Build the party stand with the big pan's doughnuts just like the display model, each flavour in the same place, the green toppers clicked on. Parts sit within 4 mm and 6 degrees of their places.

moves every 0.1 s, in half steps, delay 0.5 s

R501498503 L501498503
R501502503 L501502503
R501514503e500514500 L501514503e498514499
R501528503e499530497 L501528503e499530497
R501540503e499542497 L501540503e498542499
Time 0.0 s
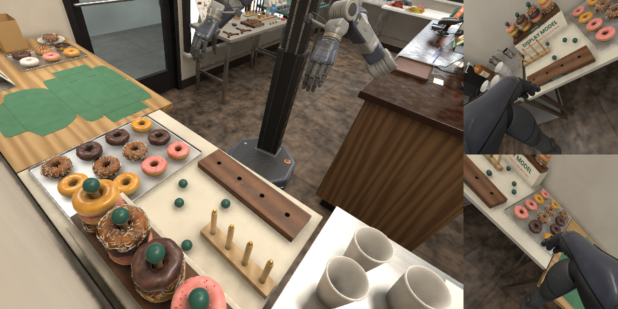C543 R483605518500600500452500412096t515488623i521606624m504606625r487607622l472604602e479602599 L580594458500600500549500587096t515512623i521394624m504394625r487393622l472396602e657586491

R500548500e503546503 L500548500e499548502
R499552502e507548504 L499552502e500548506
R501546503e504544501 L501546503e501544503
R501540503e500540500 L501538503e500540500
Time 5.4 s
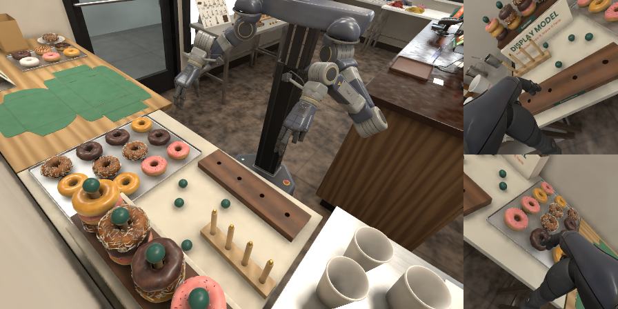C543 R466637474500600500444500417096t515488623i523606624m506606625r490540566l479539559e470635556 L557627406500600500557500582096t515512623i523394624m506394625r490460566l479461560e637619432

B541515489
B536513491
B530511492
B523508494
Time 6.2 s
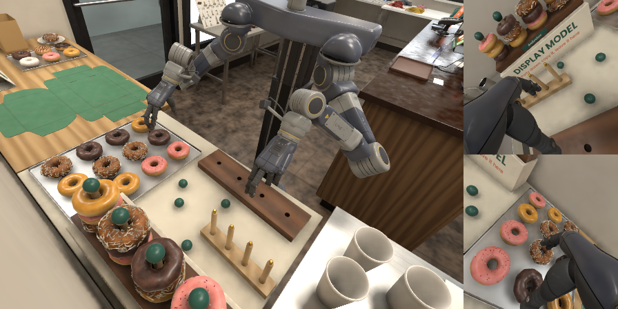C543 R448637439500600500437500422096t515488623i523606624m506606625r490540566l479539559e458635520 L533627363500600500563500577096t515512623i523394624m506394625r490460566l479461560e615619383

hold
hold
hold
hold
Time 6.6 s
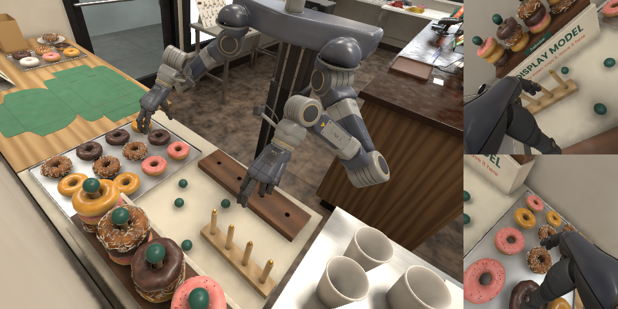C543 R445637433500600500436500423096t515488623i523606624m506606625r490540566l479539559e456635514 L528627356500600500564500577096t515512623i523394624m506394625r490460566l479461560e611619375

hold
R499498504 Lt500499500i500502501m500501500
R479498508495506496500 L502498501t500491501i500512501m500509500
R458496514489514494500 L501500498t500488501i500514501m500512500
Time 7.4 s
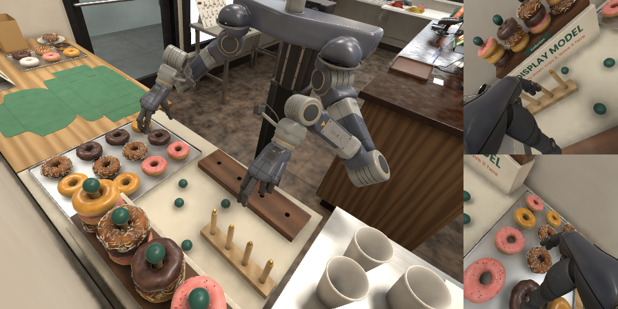C543 R445637433500600500436500423096t515488623i523606624m506606625r490540566l479539559e456635514 L528627356500600500564500577096t515512623i523395624m506394625r490460566l479461560e611619375

R441496521482526490500e511506512 L507498473t500488500i500510500m500512500
R441496521480526489500e510506507 L511498445t500497500i500501500m500501500l500500499
R441494519480526489500e507506504 L514498418t500494499i500504499m500503499r500499498l500499498
R441494519482526490500e504502501 L515498400t500497500i500503500m500503500r500499500l500499500
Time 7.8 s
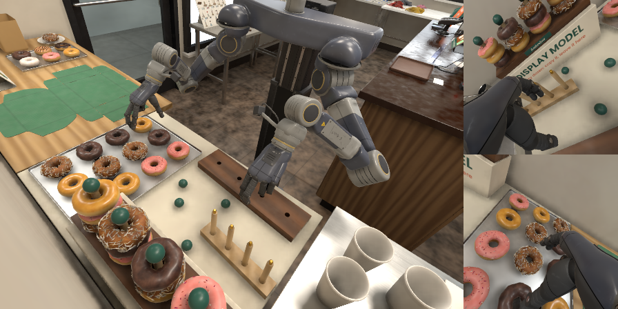C543 R435636436505600492428498431096t515488623i523606624m506606625r490540566l479539559e460637518 L528627356500600500564500577075t515498625i524410626m506407625r490460566l479461560e611619375

R441496521482526490500e502502501 L518498392t500501500i500501500m500501500l500500501
R439496520482526490500 L519498395t500497500i500503500m500502500r500501500l501500500
R441494521483524493500 L517500401t500499500i500501500m500502500r500501500l500501500
R446494518485522493500 L516502411t500496500i500503500
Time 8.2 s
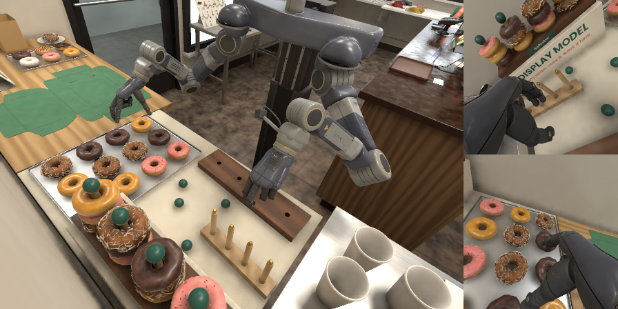C543 R420635440510596475414496449096t515488623i523606624m506606625r490540566l479539559e462638520 L529627350500600500564500577046t515483624i524423626m506422625r490460566l479461560e612618375

R457496516489516494500 L513504435497500501500t500501500i500499500
R472496510495510496500 L509504459t500501500i500499500
R487498506498504499500 L506502481l500499500
hold
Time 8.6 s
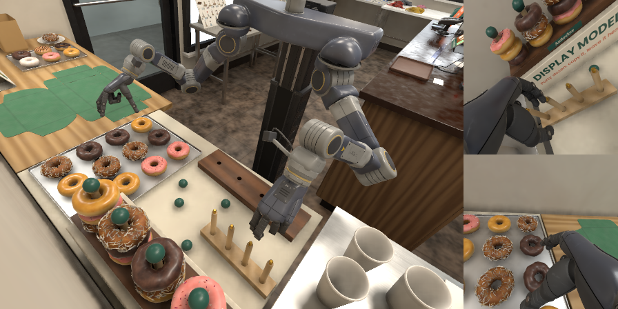C543 R406634443512591460406498467096t515488623i523606624m506606625r490540566l479539559e463639520 L533627327501600501564499577042t515482624i524425625m506424625r490460566l479461560e612614372

L501498503
hold
hold
hold
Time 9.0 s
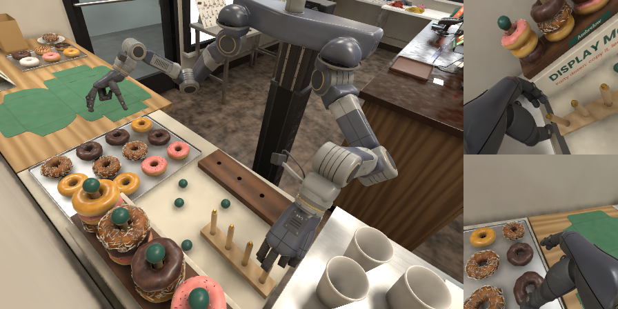C543 R396633446511587452402500479096t515488623i523606624m506606625r490540566l479539559e461638520 L535628312500600501565500576039t515480624i524426625m506426625r490460566l478462559e610612370

L501498503
L503498505
hold
hold
hold
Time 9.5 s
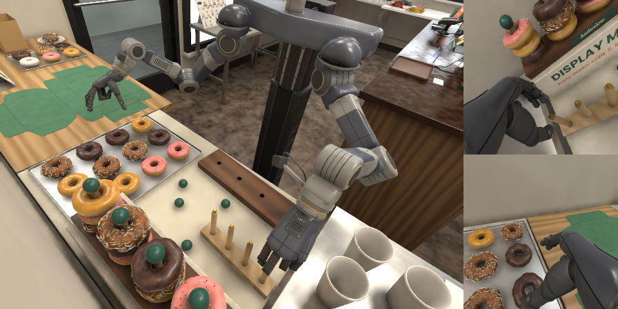C543 R396633446510587451402500479096t515488623i523606624m506606625r490540566l479539559e461638520 L535628311500600500564500576040t515481624i524426625m506426625r490460566l478461559e610612370

L500522500t500495500i500505500m500505500e503506505
L499546497e503516509
L501552498i500505500m500505500
L502546501t500496500i500505500m500505500
L502534501t500496500i500505500m500505500
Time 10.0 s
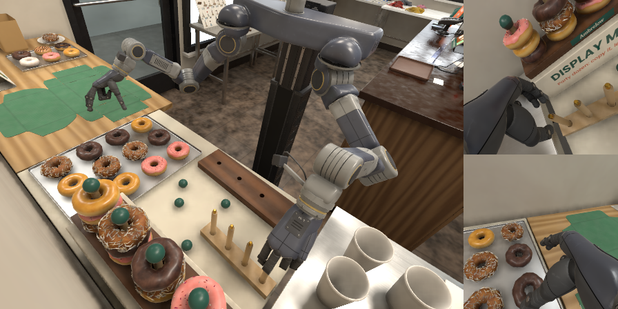C543 R396633446510587451402500479096t515488623i523606624m506606625r490540566l479539559e461638520 L536628312500600500564500576040t515481624i524426625m506426625r490460566l478461559e611612371

L501524503t500496500i500505500m500505500
L501512503t500496500i500506500m500505500
Lt500496500i500506500m500505500
L502500501t500496500i500506500m500505500
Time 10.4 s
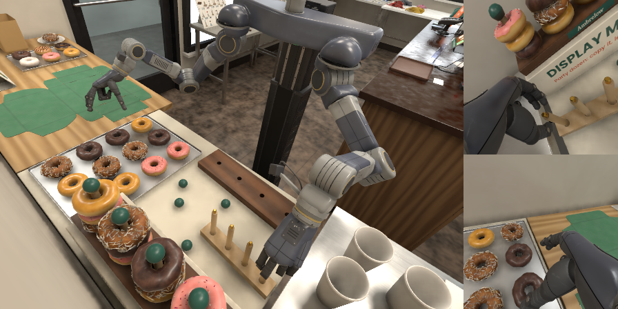C543 R396633446510587451402500479096t515488623i523606624m506606625r490540566l479539559e462638520 L535636311500600500564500576030t515476624i524431625m506431625r490460566l478461559e611615372

Lt500496500i500506500m500505500
Lt500496500i500506500m500505500
L501498503t499500500i500506500m500503500
Lt500497499i499502499m500501499
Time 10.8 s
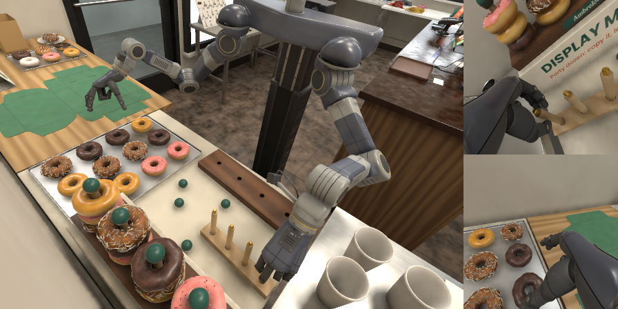C543 R396633446510587451402500479096t515488623i523606624m506606625r490540566l479539559e461638520 L535642311500600500564500576019t515472624i524437626m506437625r490460566l478461559e611618374

Lt500497499r500499499l501500499
Li499499499r500499498l501500498
L501496503
L501478503
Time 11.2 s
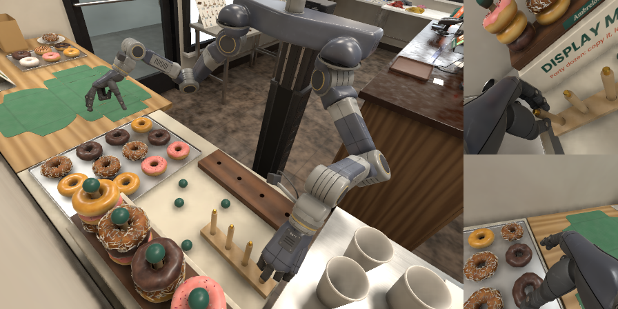C543 R396633446510587451402500479096t515488623i523606624m506606625r490540566l479539559e461638520 L535642311500600500564500576010t515468625i524444626m506443626r490460566l478461559e611618374

L501460503
L504450508
L508448520
L523450545e524486504
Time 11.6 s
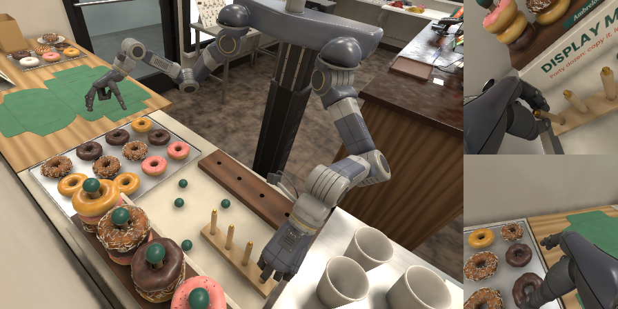C543 R396633446510587451402500479096t515488623i523606624m506606625r490540566l479539559e461638520 L535642311500600500564500576010t515468625i524445626m506443625r490460565l479461559e611618374

R503498503 L536458570e539498517
L543472583e542514526
L545488590e541524534
R500498500 L546496592
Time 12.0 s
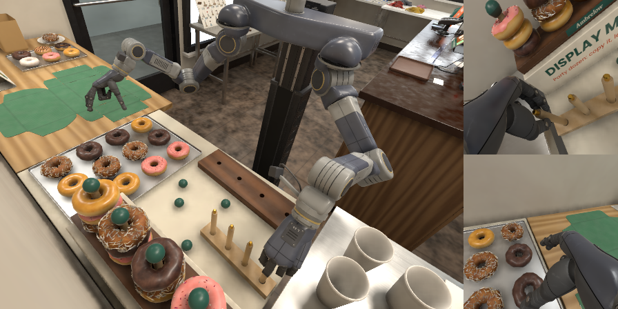C543 R396633446510587451402500479096t515488623i523606624m506606625r490540566l479539559e461638520 L536635312500600500564500576010t515468624i524444626m506443625r490459564l479461558e611616373

L546500592
L546504592
L545506590e532528550
L541506582e530524550
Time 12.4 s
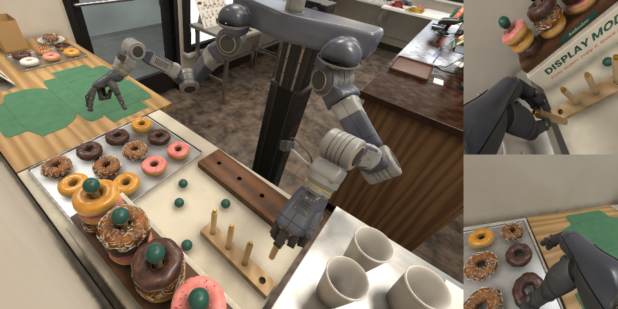C543 R396633447510587451402500479096t515488623i523606624m506606625r490540566l479539559e462638520 L542626325500600499564501577010t515468624i524444626m506443625r490459564l479461558e619615376

L536506572
L527506555
L518504535
L509502518
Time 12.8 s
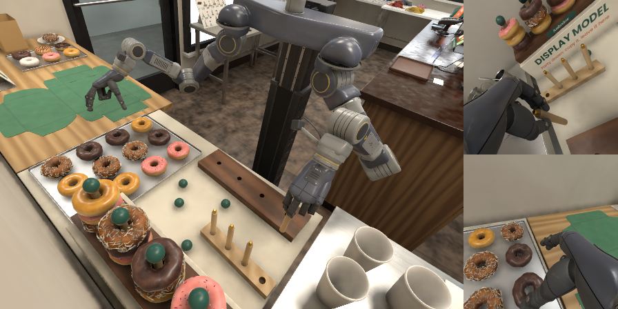C543 R396633446510587451402500479096t515488623i523606624m506606625r490540566l479539559e461638520 L552626344500600499564501577010t515468624i524444626m506443625r490459564l479461558e627623386

hold
hold
hold
L501518503
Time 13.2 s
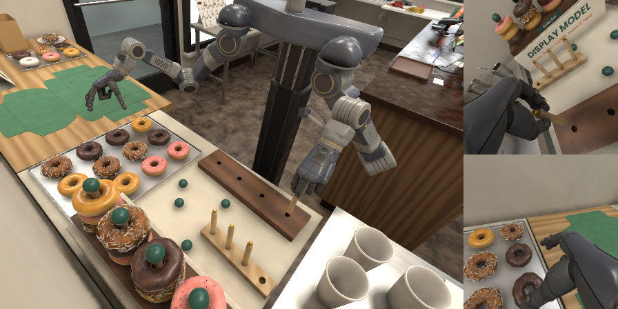C543 R396633446510587451402500479096t515488623i523606624m506606625r490540566l479539559e461638520 L559627359500600499564501577010t515468624i524444626m506443625r490459564l479461558e632628397

L503536505
L503536505
L501528503
L501520503
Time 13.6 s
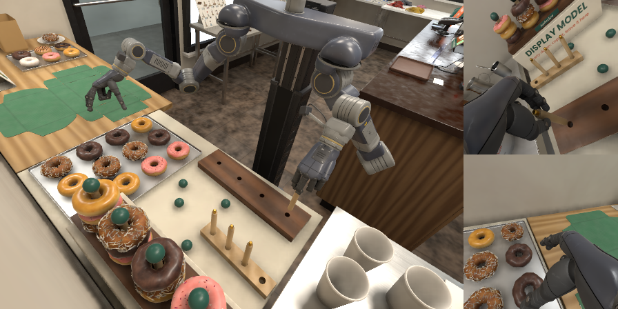C543 R396633446510587451402500479096t515488623i523606624m506606625r490540566l479539559e461638520 L560628361500600500564500576010t515468624i524444626m506443625r490459564l479461558e632629398

L502514501
L502512501
L502512501e503502511
L501516503
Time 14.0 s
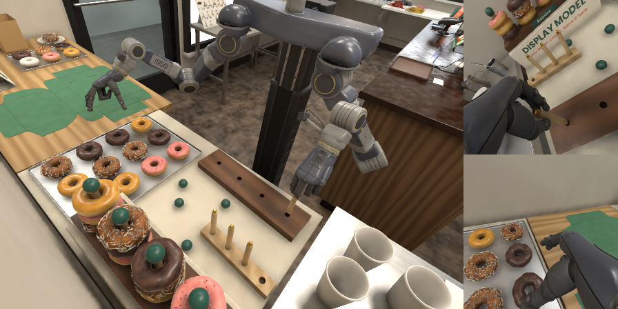C543 R396633446510587451402500479096t515488623i523606624m506606625r490540566l479539559e461638520 L560633362500600500564500576010t515468624i524444626m506443625r490459564l479461558e631634404

L500518500
L500516500
L502512501
hold
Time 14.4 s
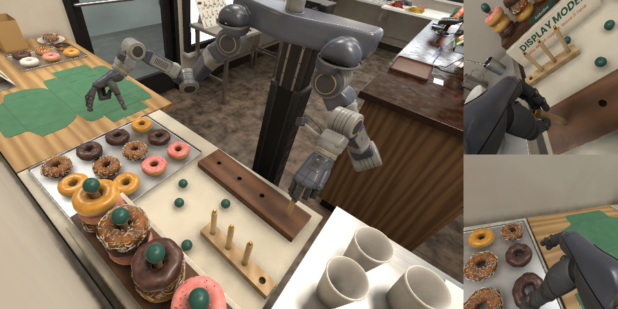C543 R396633446510587451402500479096t515488623i523606624m506606625r490540566l479539559e461638520 L560637362500600500564500576010t515468624i524444626m506443625r490459564l479461558e630637408

hold
hold
L502500501t501499500
L500502500t500499500i500501500m500501500
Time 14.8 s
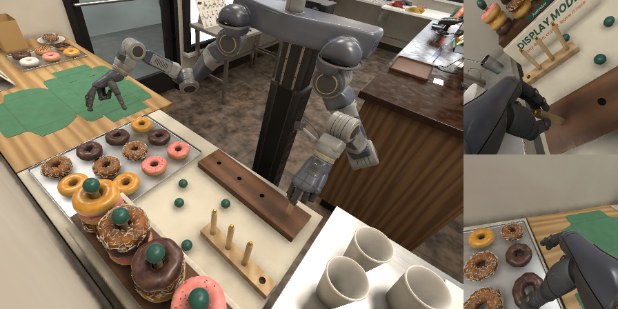C543 R396633446510587451402500479096t515488623i523606624m506606625r490540566l479539559e461638520 L560641362500600500564500576010t515468624i524444626m506443625r490459564l479461558e630638411

Lt500502500i500498500m500498500
L501498503t500503500i500497500m500497500
L501480503t500504500i500495500m500495500
L502458501t500507500i500489500m500491500r500500501l500500501
L500446500t500511500i500484500m500486500
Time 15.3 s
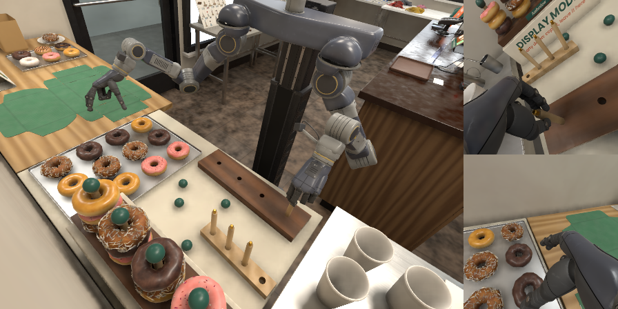C543 R396633446510587451402500479096t515488623i523606624m506606625r490540566l479539559e461638520 L560642362500600500564500576010t515468624i524444626m506443625r490459564l479461558e630639412

L497444495t500507500i500488500m500489500r500500501l500500501
L482446477r500500501l500500501
L463452459e486442414
L445466442
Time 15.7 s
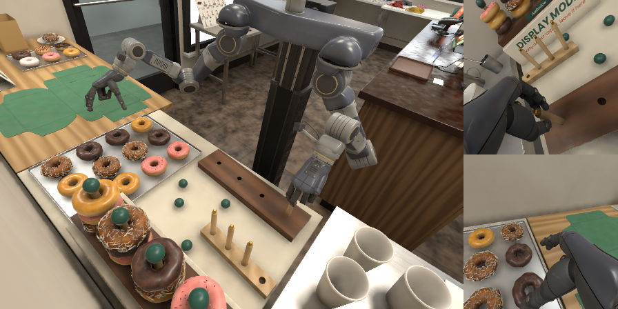C543 R396633446510587451402500479096t515488623i523606624m506606625r490540566l479539559e461638520 L560641362500600500564500577015t515471625i524442626m506440625r490459564l479461558e630638411

L436480431
L433492426
L434502424e451470449
L434508424e451474457
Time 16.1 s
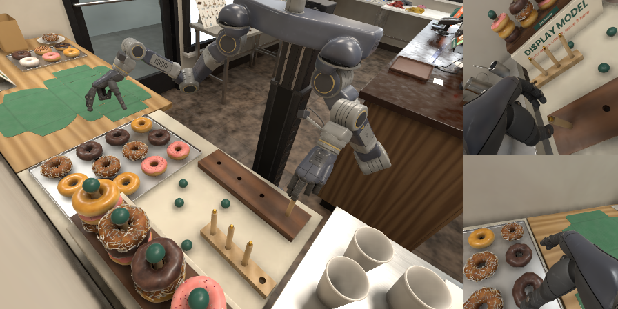C543 R396633446510587451402500479096t515488623i523606624m506606625r490540566l479539559e461638520 L559630360500600500564500577039t515480625i524427626m506427625r490460565l479461559e631629397

L435512427e447476462
L440516432e449480469
L448516439
L462512454
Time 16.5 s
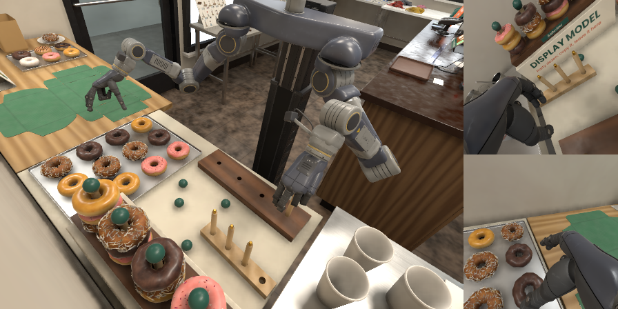C543 R396633446510587451402500479096t515488623i523606624m506606625r490540566l479539559e461638520 L545624345500600501564499576040t515480625i524426626m506426625r490460566l479461559e622620380

L478508472
L492504487
hold
hold
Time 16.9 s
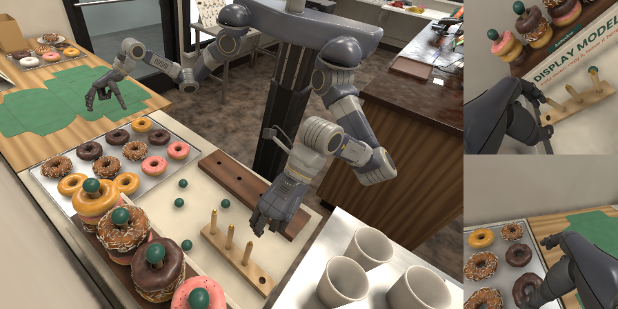C543 R396633446510587451402500479096t515488623i523606624m506606625r490540566l479539559e462638520 L530626329500600501565499576040t515480625i524426626m506426625r490460566l479461559e611614372

hold
hold
hold
hold
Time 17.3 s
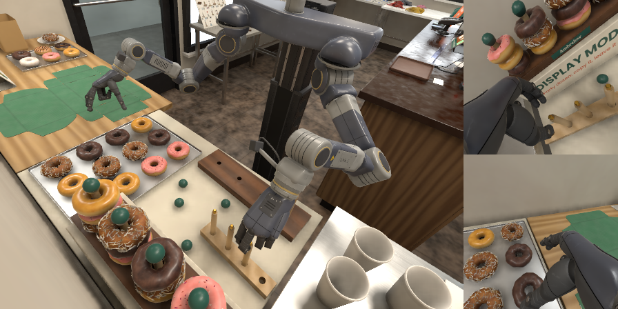C543 R396633446510587451402500479096t515488623i523606624m506606625r490540566l479539559e462638520 L524628322500600500564500576040t515480625i524426626m506426625r490460566l479461559e605612369

L504500501
hold
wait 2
L501522503t500493500i500506500m500505500
L501546504
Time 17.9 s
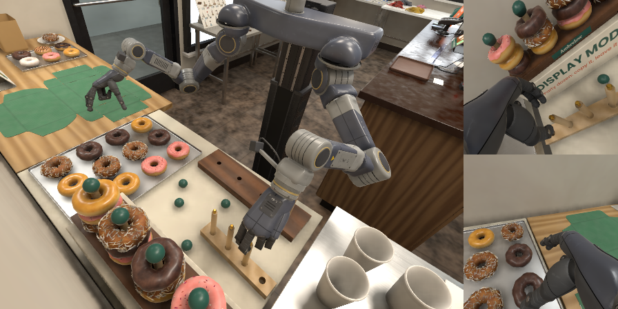C543 R396633446510587451402500479096t515488623i523606624m506606625r490540566l479539559e462638520 L524628321500600500564500576040t515480625i524426626m506426625r490460566l479461559e605612369

L501552503t500493500i500506500m500505500
L502546501t500494500i500506500m500505500e505518512
L502536501500500500500t500495500i500506500m500505500
L501524503t500495500i500506500m500505500
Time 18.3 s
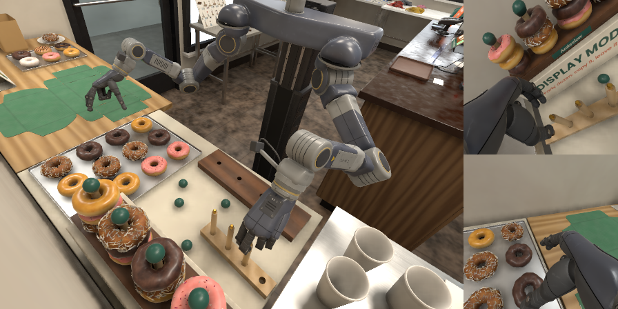C543 R396633446510587451402500479096t515488623i523606624m506606625r490540566l479539559e462638520 L524628321500600500564500576039t515480625i524426626m506426625r490460566l479461559e606612369

L501512503t500495500i500506500m500505500
Lt500495500i500506500m500505500
Lt500495500i500507500m500505500
Lt500499500i500507500m500505500
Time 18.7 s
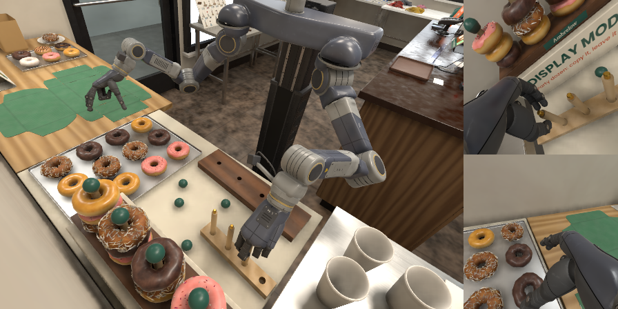C543 R396633446510587451402500479096t515488623i523606624m506606625r490540566l479539559e462638520 L524639322500600500564500576022t515471625i524435626m506433625r490460566l479461559e607618373

Lt500497499i500502499m500501499
Lr500500499l500500499
Lr500500498
hold
